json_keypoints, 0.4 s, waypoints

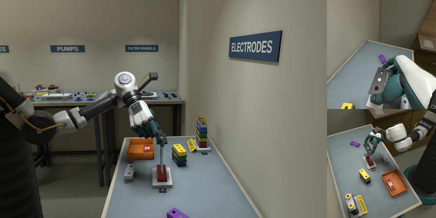R 526 -393 153, 48 -23 -85, -44 -90 -1, 52, tips 15 1 124, 15 91 125, 6 45 63, -10 43 56, -22 42 51. Base. Camera 196 -998 432, 48 84 -26, 87 -49 0
{"arm": {"points": [468.9, -365.7, 255.2, 542.3, -361.1, 153.8, 510.6, -425.3, 153.2], "thumb": [15.0, 1.2, 124.4], "index": [15.3, 90.8, 125.4], "middle": [6.2, 44.8, 62.7], "ring": [-10.4, 43.0, 55.7], "little": [-22.0, 41.8, 51.0]}, "base": [0.0, 0.0, 0.000]}

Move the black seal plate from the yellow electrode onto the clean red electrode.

{"arm": {"points": [468.6, -366.2, 246.8, 538.4, -368.5, 145.2, 513.5, -419.0, 144.9], "thumb": [15.2, 17.4, 125.1], "index": [15.5, 76.0, 126.1], "middle": [6.2, 44.8, 62.6], "ring": [-10.6, 43.3, 55.4], "little": [-21.6, 41.9, 51.2]}, "base": [0.0, 0.4, 0.000]}
